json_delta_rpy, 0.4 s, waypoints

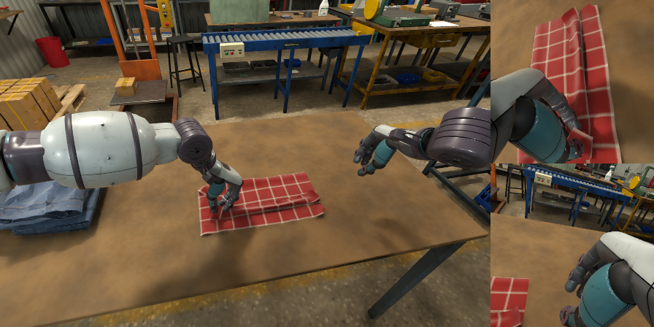R 626 -426 172, 20 22 -95, 92 -39 11, 22, tips 22 37 153, 30 79 154, 6 80 154. L 669 -32 38, -12 27 -95, -38 88 30, 9, tips 22 -42 153, 30 -73 154, 5 -68 155. Base. Head -12 41. Camera 219 -17 598, 74 -15 -66, -20 -98 0

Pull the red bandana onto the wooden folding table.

{"right": {"thumb": {"thumb_x": 0.0, "thumb_y": -0.6, "thumb_z": 0.2}, "index": {"index_x": -0.1, "index_y": 0.3, "index_z": -0.1}, "middle": {"middle_x": 0.2, "middle_y": 0.6, "middle_z": 0.2}}, "left": {"position": {"x": -0.4, "y": 0.2, "z": -0.5}, "grip": 0.00, "thumb": {"thumb_x": -0.9, "thumb_y": -6.0, "thumb_z": 0.0}, "index": {"index_x": 0.0, "index_y": 7.8, "index_z": 0.1}, "middle": {"middle_x": 0.0, "middle_y": 4.8, "middle_z": 0.0}}, "base": {"forward": 0.0, "left": -0.4, "turn_left": 0.0}}
